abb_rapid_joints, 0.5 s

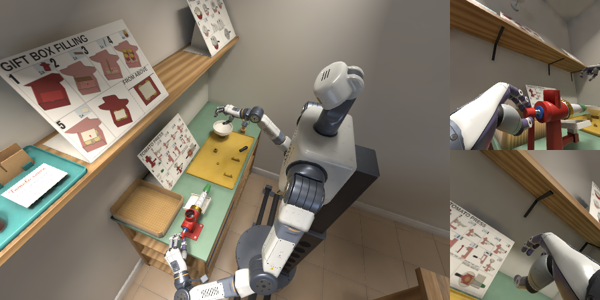R joints -3 15 9 132 13 -55 8, 535 -292 1137, 61 0 -79, 79 -5 61, 51, tips 15 14 124, 23 80 125, 6 80 125, -10 40 66, -21 39 60. L joints 1 28 12 53 137 -84 -83, 458 344 936, 32 -89 -32, -65 3 -76, 17, tips 14 -31 125, 23 -62 125, 5 -62 125, -10 -43 56, -22 -42 51. Torso joints 868. Base. Camera 199 637 1891, 21 -67 -72, -93 -36 6
T_ROB_R: MoveAbsJ [-3.0,14.9,8.9,131.6,12.6,-54.8,7.6], vmax, fine, tool0;
T_ROB_R: g_MoveTo 50.6;
T_ROB_R: Set_thumb [14.6,14.2,124.3];
T_ROB_R: Set_index [23.5,79.6,125.5];
T_ROB_R: Set_middle [6.1,79.9,125.1];
T_ROB_R: Set_ring [-9.7,40.0,65.8];
T_ROB_R: Set_little [-21.0,38.8,59.8];
T_ROB_L: MoveAbsJ [1.2,27.6,11.8,52.6,136.5,-83.5,-83.1], vmax, fine, tool0;
T_ROB_L: g_MoveTo 16.5;
T_ROB_L: Set_thumb [14.5,-30.7,124.8];
T_ROB_L: Set_index [23.3,-62.2,125.0];
T_ROB_L: Set_middle [5.3,-62.2,124.7];
T_ROB_L: Set_ring [-10.3,-43.2,56.0];
T_ROB_L: Set_little [-22.0,-41.8,50.9];
Set_torso [868.1];
Set_base [0.0,0.0,0.0];

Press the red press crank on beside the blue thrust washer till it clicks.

T_ROB_R: MoveAbsJ [-3.1,14.9,8.9,131.6,12.6,-54.8,7.6], vmax, fine, tool0;
T_ROB_R: g_MoveTo 50.5;
T_ROB_R: Set_thumb [14.1,13.6,124.4];
T_ROB_R: Set_index [23.4,80.1,125.6];
T_ROB_R: Set_middle [6.2,80.5,124.5];
T_ROB_R: Set_ring [-9.8,39.8,66.1];
T_ROB_R: Set_little [-20.8,38.7,59.8];
T_ROB_L: MoveAbsJ [-0.2,26.4,11.9,55.7,136.1,-81.7,-82.7], vmax, fine, tool0;
T_ROB_L: g_MoveTo 1.9;
T_ROB_L: Set_thumb [15.4,-49.0,119.3];
T_ROB_L: Set_index [22.3,-55.9,123.0];
T_ROB_L: Set_middle [5.2,-51.7,120.0];
T_ROB_L: Set_ring [-10.6,-42.7,55.5];
T_ROB_L: Set_little [-21.4,-41.5,50.8];
Set_base [0.0,-0.2,0.0];
